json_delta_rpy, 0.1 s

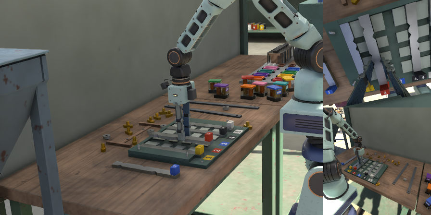R 450 160 946, 0 0 -100, 0 -100 0, 29. Base. Camera -335 1634 1539, 49 -83 -28, -87 -49 -6

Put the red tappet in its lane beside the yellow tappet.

{"arm": {"position": {"x": 0.0, "y": 0.2, "z": -0.9}, "grip": 0.00}}
